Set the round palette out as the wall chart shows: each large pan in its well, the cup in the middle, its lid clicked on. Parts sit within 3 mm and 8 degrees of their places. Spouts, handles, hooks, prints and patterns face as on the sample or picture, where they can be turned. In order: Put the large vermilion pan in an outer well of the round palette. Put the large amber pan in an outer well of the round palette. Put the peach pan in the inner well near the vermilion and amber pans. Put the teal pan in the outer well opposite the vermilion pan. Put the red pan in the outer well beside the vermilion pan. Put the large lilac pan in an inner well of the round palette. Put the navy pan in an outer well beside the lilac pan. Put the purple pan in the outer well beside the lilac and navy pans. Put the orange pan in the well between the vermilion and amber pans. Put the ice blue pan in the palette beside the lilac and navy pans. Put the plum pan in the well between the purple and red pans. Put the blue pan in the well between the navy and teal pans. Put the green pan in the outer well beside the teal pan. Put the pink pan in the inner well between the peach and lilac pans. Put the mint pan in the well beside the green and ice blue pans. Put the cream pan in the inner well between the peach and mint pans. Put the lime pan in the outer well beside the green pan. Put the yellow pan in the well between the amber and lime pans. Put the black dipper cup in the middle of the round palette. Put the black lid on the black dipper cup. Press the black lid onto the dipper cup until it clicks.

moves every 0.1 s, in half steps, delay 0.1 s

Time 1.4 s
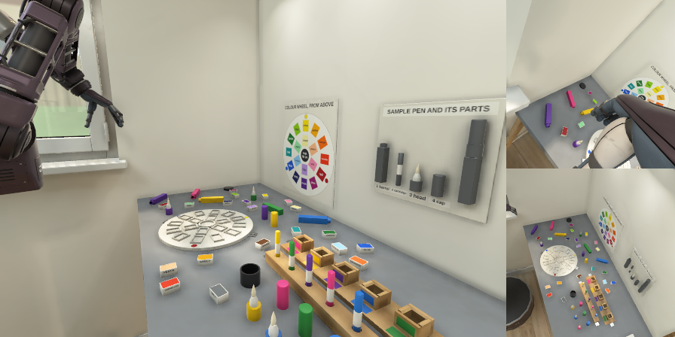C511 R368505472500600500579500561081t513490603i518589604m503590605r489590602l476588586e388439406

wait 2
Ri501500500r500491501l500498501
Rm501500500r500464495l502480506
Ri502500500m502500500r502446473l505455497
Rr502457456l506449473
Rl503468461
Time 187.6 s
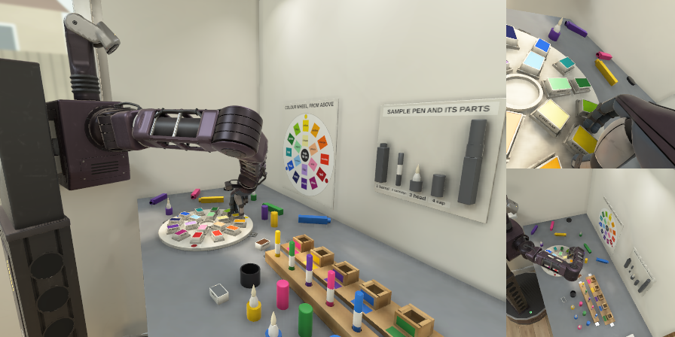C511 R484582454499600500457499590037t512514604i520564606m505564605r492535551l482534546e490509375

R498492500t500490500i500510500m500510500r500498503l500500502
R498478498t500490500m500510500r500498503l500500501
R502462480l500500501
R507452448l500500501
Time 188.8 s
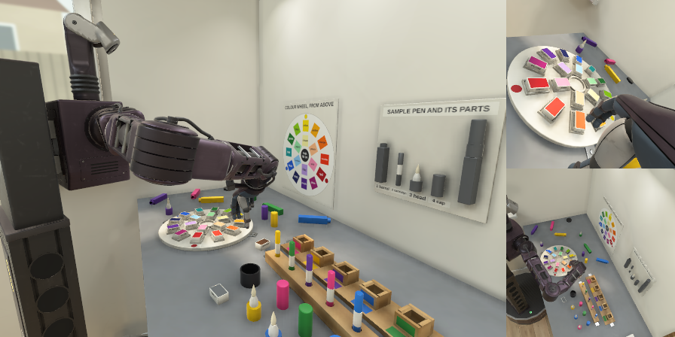C511 R489571413499600501457499590057t512505604i520574606m505574605r492534555l483532550e465514343

R517502381e443486464
R517502381e456470474
R517500385
R517500389
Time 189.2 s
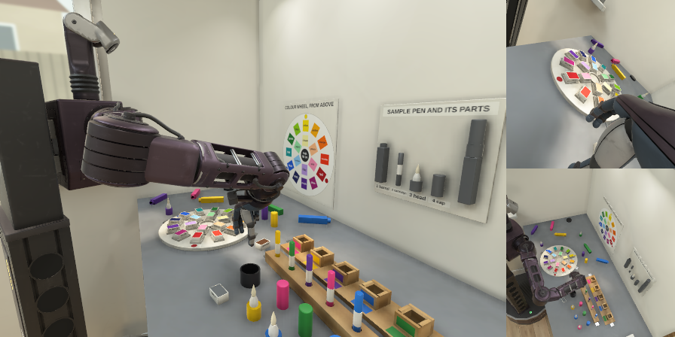C511 R493571387499600501457499590057t512504604i520574606m505574605r492534555l483532550e451511335

R513502407498500498500
R510506435
R508508463
hold
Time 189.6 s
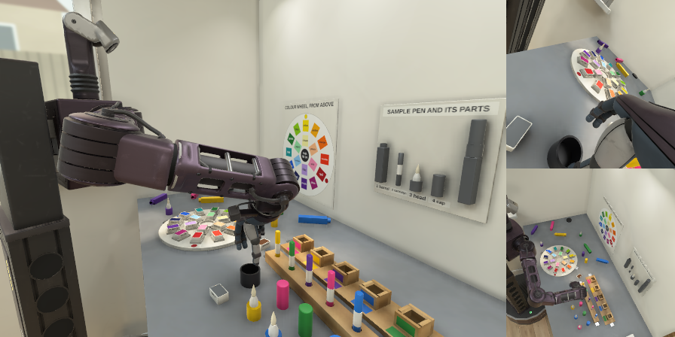C511 R495572373500600501457499590057t512504604i520574606m505574605r492534555l483532550e448511333

hold
hold
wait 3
R502500504
hold
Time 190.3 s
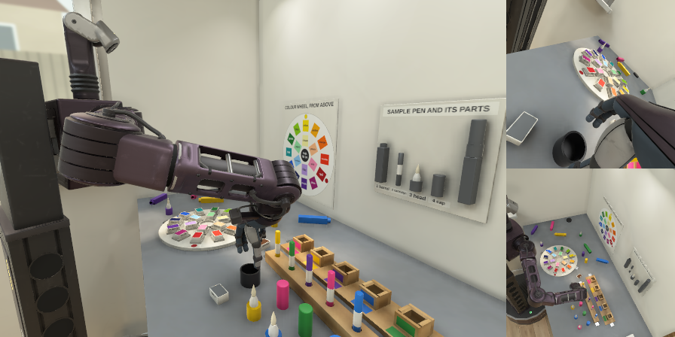C511 R495573372500600500457500590057t512504604i520574606m505574605r492534555l483532550e448511333

hold
hold
R500508504
R498518504e514496505
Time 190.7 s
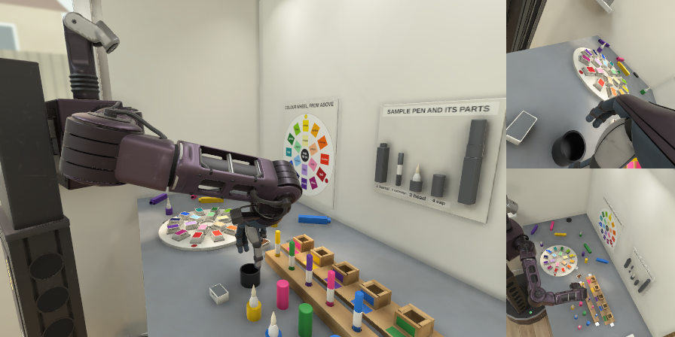C511 R496573372500600500457500590057t512504604i520574606m505574605r492534555l483532550e448511333

R500528504e516486505
R500530504498498500500e519480508
R500530502e517486508
R500522502t500506500i500496500m500495500e515492507
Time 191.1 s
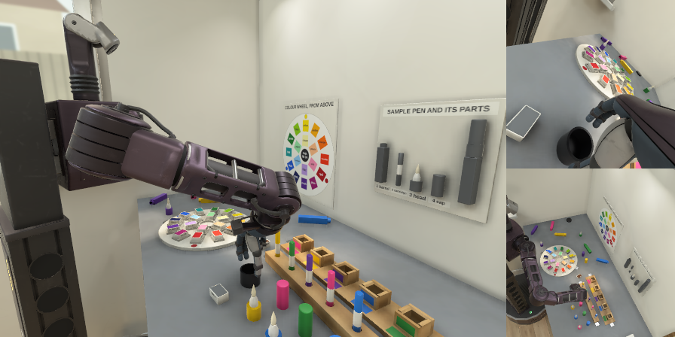C511 R496579372500600500456500590057t512504604i520574606m505574605r492534555l483532550e451508335

R498516502e512496505
R498510502i500496500m500495500e504498502
Rt500505500i500495500m500495500e500502500
Rt500504500m500495500
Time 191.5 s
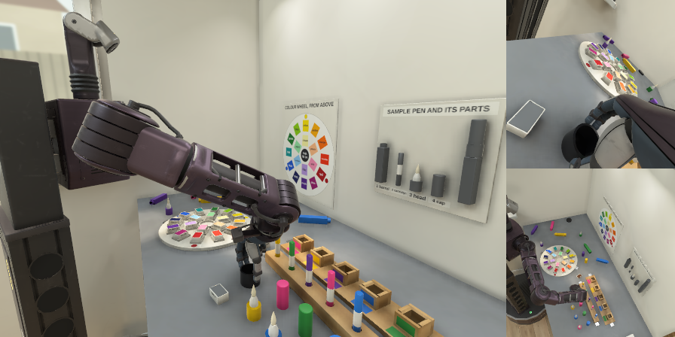C511 R496582372500600500456500590045t513511604i520569606m505568605r492534555l483532550e453508335

Rt500504500i500495500m500495500
Rt500504500i500495500m500495500
Rt500499500i500494500m500500499
R500490504t500502500i499498500m500499500
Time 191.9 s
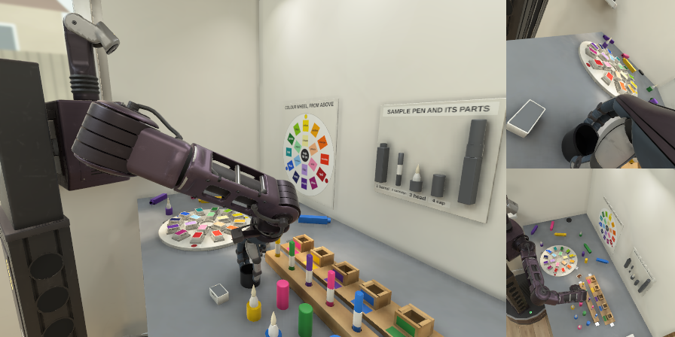C511 R495582372500600500456500590040t513512605i521564606m505565606r492534555l483532550e452508335

R499476506t501509499i499497499m500496499r500500499l500501499
R490458521500496500500t501516498i499495499m500493499r500500497l500500498
R475442548500490500500t501512499i500496499m500495499
R461440575500480500500t501512498i499494499m500494498l501500498e509450507
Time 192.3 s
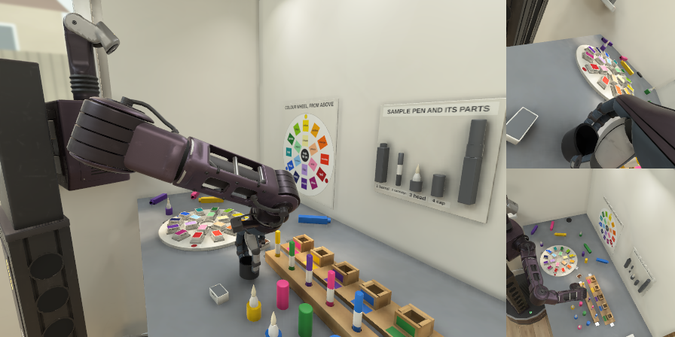C511 R494576375500600500454500589038t513513604i520564605m505564605r492534553l482533549e451507335

R451452594500472500500r500500498l501500498e523450514
R446470605500468502500t500513498i499493499m500493498r500500498
R445482609502468502500t500515498i499492499m500492499r500500498l500500498
R445490611502468500500t501516497m500492498r500500498l500500498
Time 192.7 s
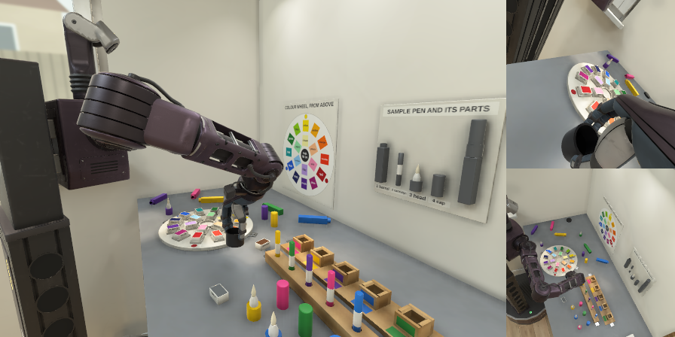C511 R484567395500600499437501577038t512513604i520563605m505564605r492534551l483533547e456500338

R443496611502466500500r500500498
R443498611500466500500r500500498l500500498
R443500611500466502500r499501498
R443500611502468500500
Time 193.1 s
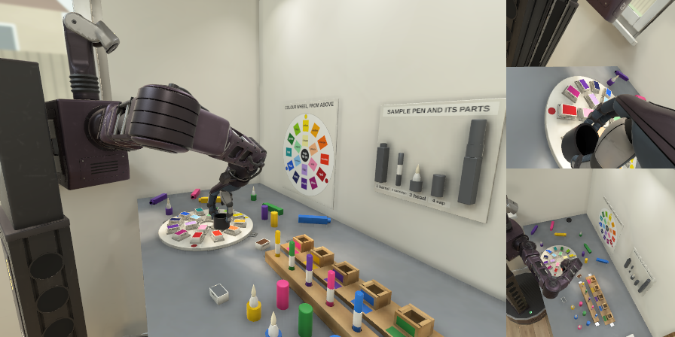C511 R473567417500600499421501561038t513513604i520563606m505564605r492534548l482533544e470504347

R443500611502468500500
R446508605502468500500
R451526594500470500500
R463540569500474500500
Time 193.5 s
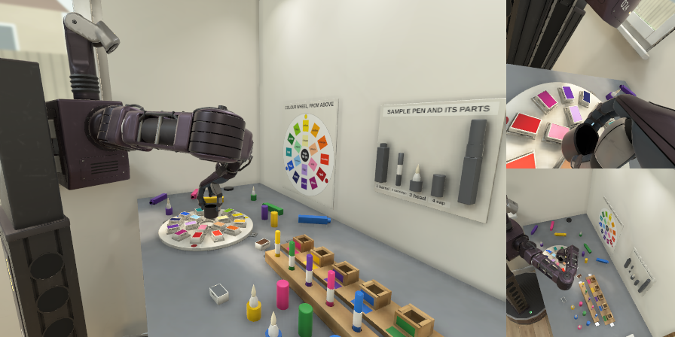C511 R463569437500600500409500542038t513513604i520563606m505564605r491534548l482533544e485512366

R478544538500482500500
R491532515502490500500e511510529
R496516504
R498504502502498500500
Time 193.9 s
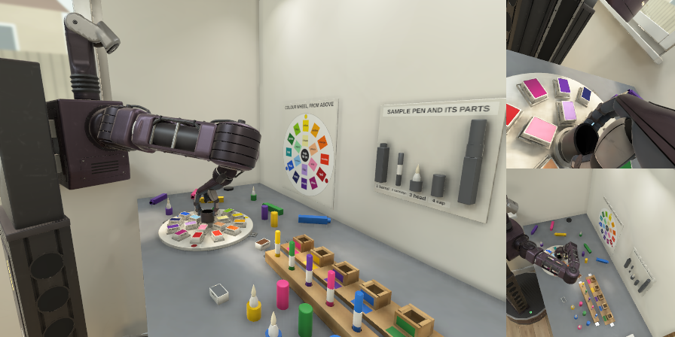C511 R460575442500600500406500534038t513513604i520563606m505564605r491534548l482533544e489515374

R498500500
hold
hold
R498502500
R496506500502500498500
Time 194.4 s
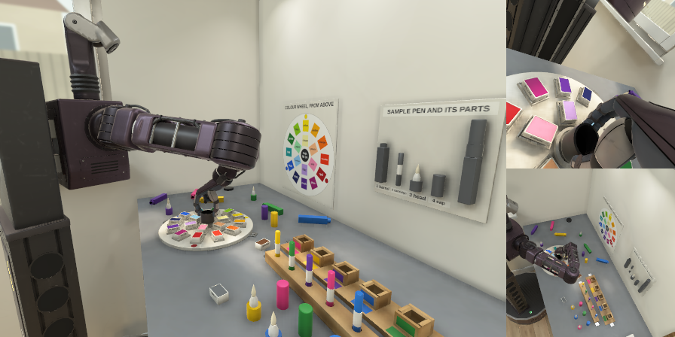C511 R460576442500600500406500533038t513513604i520563606m505564605r491534548l482533544e489515374

R496508500
R496508500
R496506500
R498506502
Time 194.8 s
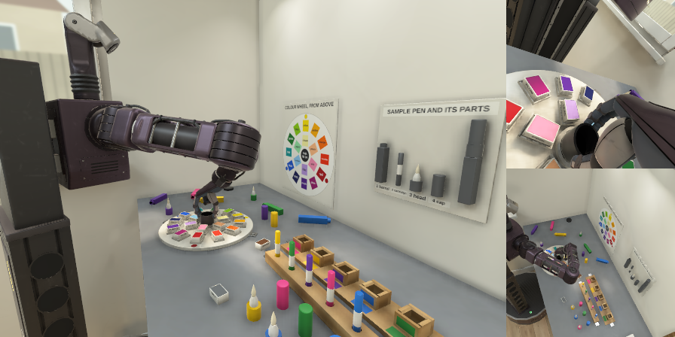C511 R459577442500600501406500534038t513513604i520563606m505564605r491534548l482533544e489516374

R498506502
hold
R498504500
hold
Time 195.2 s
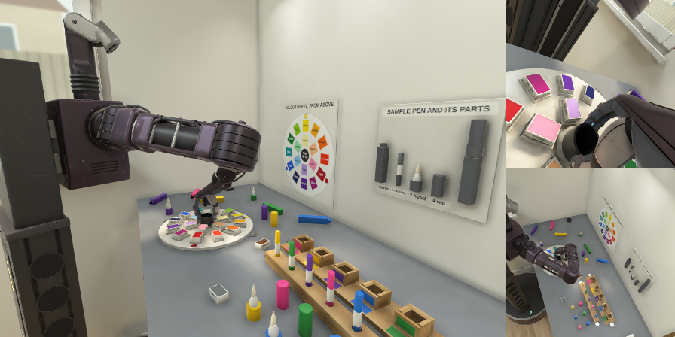C511 R459578442500600501406500533038t513513604i520563606m505564605r491534548l482533544e489516374

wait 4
R498500500
hold
hold
Rt500508499i500496499m500496499l500501500
R498498500t500501500i500500501m500499500l500500501
Rt500498500i500502500m500502500l500499500
Rt500496500i500504500m500504500l500499500
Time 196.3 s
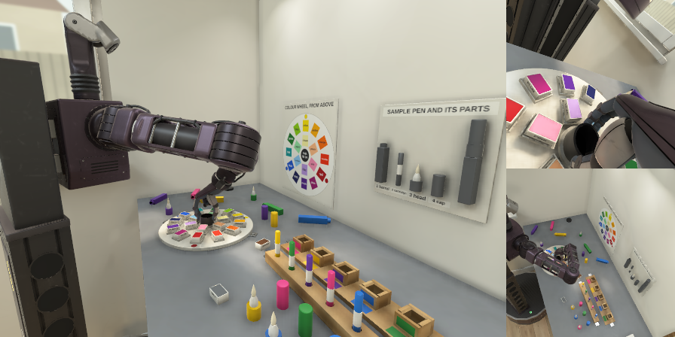C511 R459578442500600501406500534040t512512605i520564606m505564605r491534548l482533544e489516373

Rt500491500i500511499m500510500r500500502l500500501
Ri500509500
Rt500496500m500505500r500499505l501501503
R498500502i500501500r500500503l501500503
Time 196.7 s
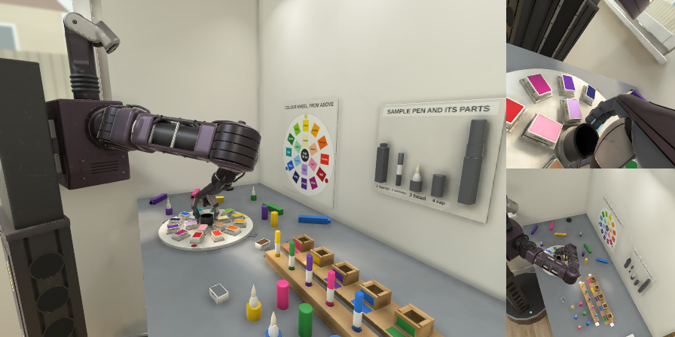C511 R459578442500600501406500533057t512504605i520574606m505574605r491534550l482533545e489516373

Rr500500502
R498490502t500497500i500503500m500504500r500500502
R498474502l500500501
R500458518502506500500m500503500r500500502l500500501
